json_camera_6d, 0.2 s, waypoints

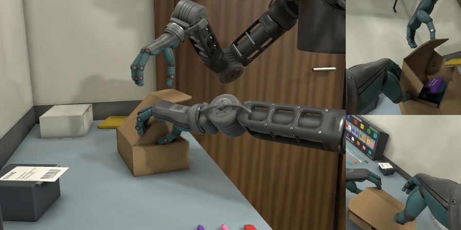R -49 -91 1040, -5 100 8, -91 -1 -41, 67, tips 15 5 124, 21 88 125, 4 87 125, -13 88 121. L -46 45 941, -49 61 62, 73 67 -9, 40, tips 16 -23 123, 21 -80 126, 4 -75 125, -12 -71 122. Base. Camera 349, -2 -98 -21
{"right": {"position": [-0.049, -0.091, 1.040], "rotation": [0.405, 0.094, -0.909, -0.913, -0.011, -0.408], "gripper": 0.067, "thumb": [0.015, 0.005, 0.124], "index": [0.021, 0.088, 0.125], "middle": [0.004, 0.087, 0.125], "ring": [-0.013, 0.088, 0.121]}, "left": {"position": [-0.046, 0.045, 0.941], "rotation": [0.473, -0.412, 0.779, 0.734, 0.673, -0.090], "gripper": 0.040, "thumb": [0.016, -0.023, 0.123], "index": [0.021, -0.080, 0.126], "middle": [0.004, -0.075, 0.125], "ring": [-0.012, -0.071, 0.122]}, "base": [0.000, 0.000, 0.000]}

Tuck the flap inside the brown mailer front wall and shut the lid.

{"right": {"position": [-0.027, -0.076, 1.003], "rotation": [0.319, 0.186, -0.929, -0.948, 0.065, -0.312], "gripper": 0.067, "thumb": [0.015, 0.005, 0.124], "index": [0.021, 0.088, 0.125], "middle": [0.004, 0.088, 0.125], "ring": [-0.013, 0.088, 0.121]}, "left": {"position": [-0.047, 0.052, 0.944], "rotation": [0.469, -0.413, 0.781, 0.738, 0.669, -0.090], "gripper": 0.043, "thumb": [0.015, -0.017, 0.124], "index": [0.021, -0.075, 0.125], "middle": [0.004, -0.076, 0.125], "ring": [-0.012, -0.071, 0.122]}, "base": [0.000, 0.000, 0.000]}
